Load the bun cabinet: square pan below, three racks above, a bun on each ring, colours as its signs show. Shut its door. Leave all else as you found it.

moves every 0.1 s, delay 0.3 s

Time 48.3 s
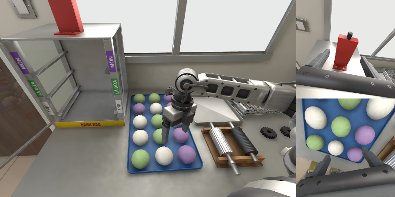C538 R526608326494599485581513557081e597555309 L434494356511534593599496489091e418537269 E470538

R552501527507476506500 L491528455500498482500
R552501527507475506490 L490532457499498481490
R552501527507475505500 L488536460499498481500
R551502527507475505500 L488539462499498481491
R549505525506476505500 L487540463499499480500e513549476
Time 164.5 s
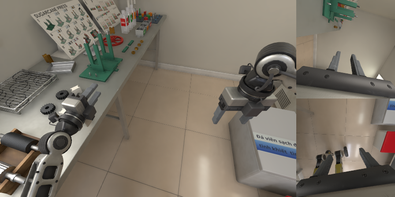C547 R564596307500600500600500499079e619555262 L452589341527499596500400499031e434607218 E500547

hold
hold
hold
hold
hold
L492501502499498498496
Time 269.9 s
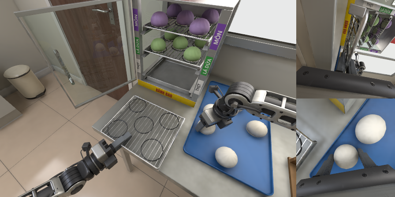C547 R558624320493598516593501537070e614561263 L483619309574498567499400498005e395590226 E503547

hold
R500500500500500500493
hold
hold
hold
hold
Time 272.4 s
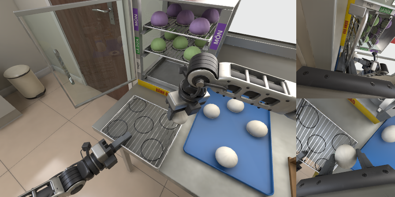C547 R523602318495599516594500533060e596559284 L483619309574498567499400498005e395590226 E503547

R445500497501503501500
R445501497
R445502497500502500500
R448504496500502500500
R457508497500502501500
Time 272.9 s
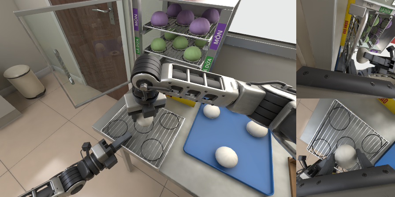C547 R493602317495598517596500529060e568561295 L483619309574498567499400498005e395590226 E503547

R469512499
R482514499
R493511500501500500500
R499506500
hold
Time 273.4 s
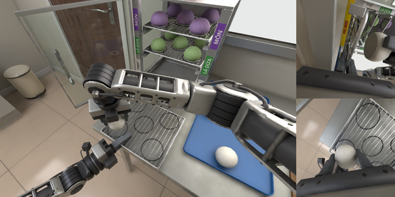C547 R470606315496599516597500526060e544561296 L483619309574498567499400498005e395590226 E503547

hold
R500500500
R500501500
R500503500
R500507501
R500512502500501501500
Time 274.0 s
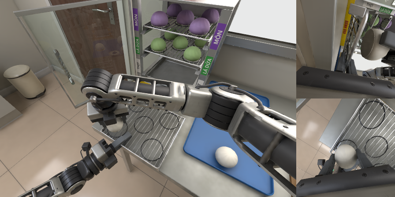C547 R469609315496598517597499526060e542562295 L483619309574498567499400498005e395590226 E503547

R500516502
R500514501
R500509500499500500519
R500504500
hold
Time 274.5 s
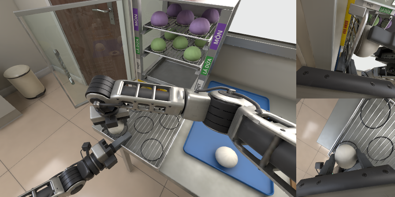C547 R469615316495598517597500525060e542564294 L483619309574498567499400498005e395590226 E503547

hold
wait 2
R501491500
R503481499
R512474497499501500500
R524474493498503500500
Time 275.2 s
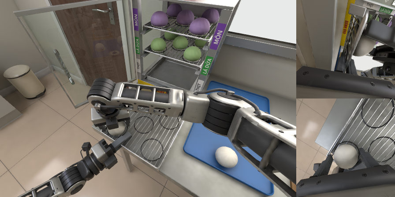C547 R469616316495599516597500525079e542565294 L483619309574498567499400498005e395590226 E503547

R539482490496505500500
R551493486494506499500
R557499484494506499500e553502496
R558500484494506499500e556497493
R558501484493507499500
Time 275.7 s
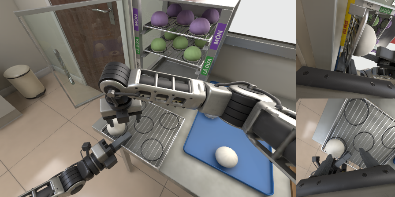C547 R479605313496599514598502521079e552562296 L483619309574498567499400498005e395590226 E503547

R558501484493507499500 L500499500
R558501483493507499500
R558501483494507499500
R559501484494506499500
R559501484493506499500
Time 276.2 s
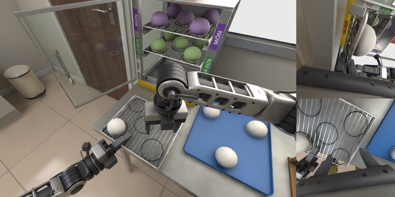C547 R513605304497600502600502507079e582563290 L483619309574498567499400498005e395590226 E503547

R558502483493507499500
R557503483493507499500
R555507485494506499500
R550511486495505500500
R538511489496504500500
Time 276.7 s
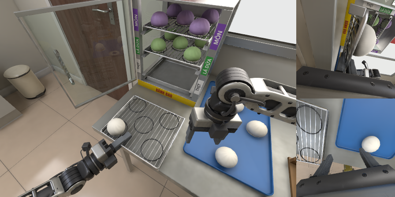C547 R545605295498600491600502494079e609559271 L483619309574498567499400498005e395590226 E503547

R525509493497503499500
R512505497
R504502499
hold
hold
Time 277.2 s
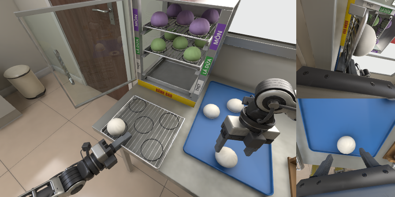C547 R566610289497599483599500486079e622552252 L483619309574498567499400498005e395590226 E503547

R500506500
R500514500
R499523500500501500500
R499528500
R500524500
R500517500500500500500
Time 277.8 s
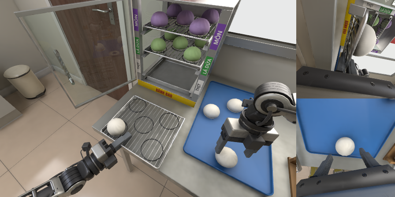C547 R566613289497599483599500486079e622553251 L483619309574498567499400498005e395590226 E503547

R500508500
R500503500
R500500500
R500500500500500500490
hold
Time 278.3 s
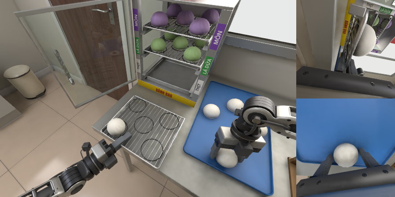C547 R566624289497598483599500486079e621557251 L483619309574498567499400498005e395590226 E503547

R500499500500500500497
hold
R500500500500500500496
R500500500
R500500500500500500493
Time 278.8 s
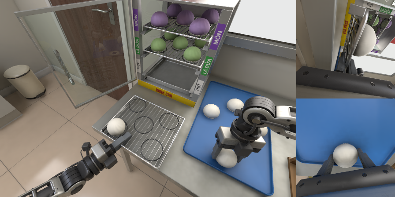C547 R566624289497598483599500486067e621557251 L483619309574498567499400498005e395590226 E503547

hold
hold
hold
hold
hold
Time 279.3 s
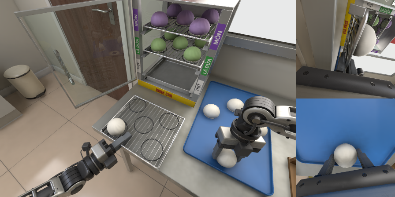C547 R566624289497598483599500486062e621557251 L483619309574498567499400498005e395590226 E503547

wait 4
R500492499
R499483500
R496472503500501500500
R491465506500503499500
R480465513500508500500e491496523
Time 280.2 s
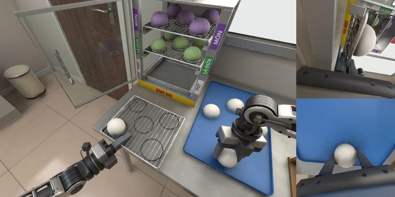C547 R566622289497598483599500486060e621557251 L483619309574498567499400498005e395590226 E503547

R469470521500513500500
R461478527499517500500
R455486530499519500500
R453492533500520500500
R452497534501520500500
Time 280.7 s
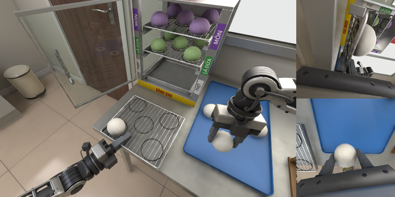C547 R555605296495599484596500471060e618555261 L483619309574498567499400498005e395590226 E503547

R452500533501521500500
R452500533501521500500
R452500534501521500500
R451500534501521500500
R452501534501520501500
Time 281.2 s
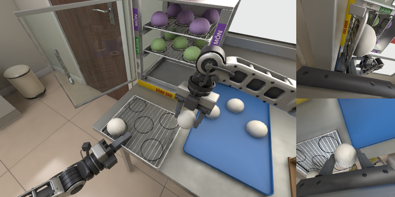C547 R530602314490598486578499437060e598560282 L483619309574498567499400498005e395590226 E503547

R453502534501520501500
R453503534501521500500
R454505533501520500500
R461509528501517500500
R472513522501513500500
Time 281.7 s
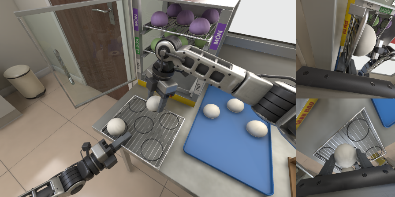C547 R503602333485598491548499412060e572560295 L483619309574498567499400498005e395590226 E503547

R484514513501508500500
R494513506
hold
R501503501501500501500
hold
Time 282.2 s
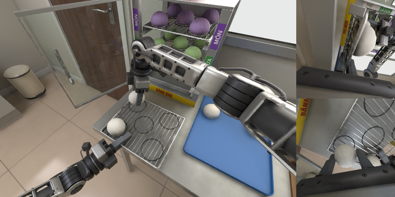C547 R487607344484599494526499403060e549557298 L483619309574498567499400498005e395590226 E503547

R500500500
R500500500
R500503500
R500507500
R499512500
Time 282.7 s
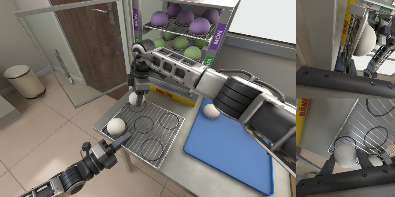C547 R487609344483598495525500403060e549558298 L483619309574498567499400498005e395590226 E503547

R499515501
R500514501
R501510500500500500519
hold
R500501500
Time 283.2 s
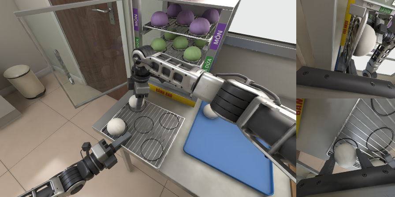C547 R487615345483598495525500403060e548559297 L483619309574498567499400498005e395590226 E503547

hold
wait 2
R500492500
R502484499
R508477494
R515475487
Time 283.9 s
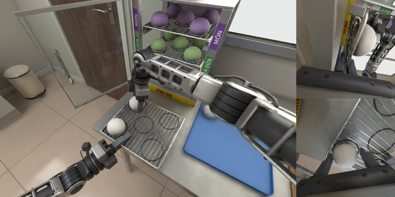C547 R487617345483598495525500403079e548560297 L483619309574498567499400498005e395590226 E503547

R525481480
R535490473
R542497469
R545499468
R547500469
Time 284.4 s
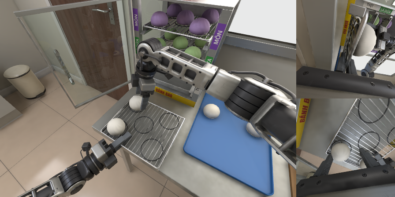C547 R493606339483598496525500403079e559559297 L483619309574498567499400498005e395590226 E503547

R548501471
R550501474
R551501478
R553500485
R554501491
